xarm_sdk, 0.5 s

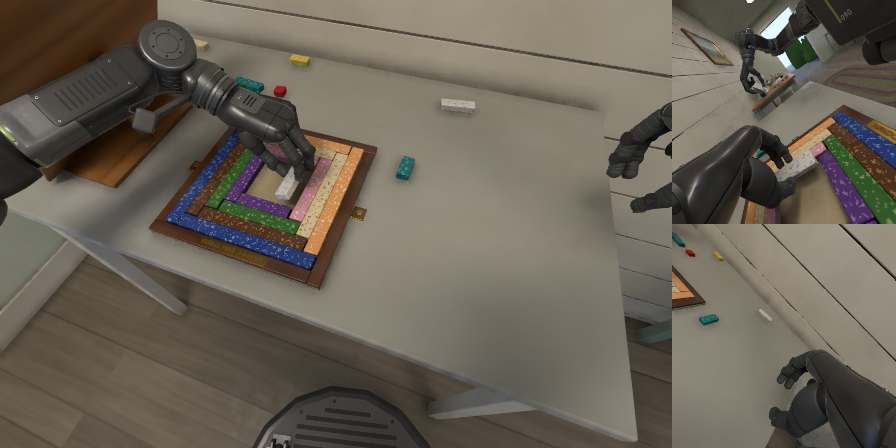R 423 -297 953, 0 1 -100, 100 0 0, 34, tips 15 23 124, 24 71 126, 6 71 125, -10 40 66, -22 39 59. L 501 125 851, -8 -33 -94, 23 91 -34, 18, tips 15 -31 124, 24 -64 125, 6 -65 124, -10 -42 56, -22 -42 51. Base. Head 6 47. Camera 159 8 1239, 54 7 -84, 10 -99 -2
right.set_servo_cartesian([423.3, -297.1, 953.0, 179.9, -0.4, 89.9])
right.set_gripper_position(297)
right.move_thumb(15.0, 22.6, 124.1)
right.move_index(23.5, 71.3, 125.5)
right.move_middle(6.4, 71.1, 125.3)
right.move_ring(-9.8, 40.3, 66.1)
right.move_little(-21.7, 39.0, 59.2)
left.set_servo_cartesian([500.7, 124.5, 850.9, -159.9, 0.2, 165.8])
left.set_gripper_position(160)
left.move_thumb(15.1, -31.3, 123.8)
left.move_index(23.9, -64.0, 124.9)
left.move_middle(5.9, -64.6, 124.5)
left.move_ring(-10.1, -42.3, 56.3)
left.move_little(-21.8, -41.6, 51.2)
base.move(0.0, 0.0, 0.0)
head.move(6.1, 47.1)

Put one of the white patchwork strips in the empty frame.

right.set_servo_cartesian([423.5, -297.1, 952.8, 180.0, -0.4, 89.9])
right.set_gripper_position(293)
right.move_thumb(15.1, 22.3, 124.0)
right.move_index(23.5, 70.8, 125.5)
right.move_middle(6.4, 70.5, 125.3)
right.move_ring(-9.9, 40.3, 65.4)
right.move_little(-21.5, 39.1, 59.3)
left.set_servo_cartesian([502.9, 123.8, 833.5, -159.9, 0.2, 165.8])
left.set_gripper_position(29)
left.move_thumb(15.8, -40.5, 121.2)
left.move_index(23.2, -59.1, 123.3)
left.move_middle(5.9, -60.5, 122.7)
left.move_ring(-10.6, -41.8, 56.8)
left.move_little(-21.1, -40.8, 51.9)
base.move(0.1, 0.0, 0.0)
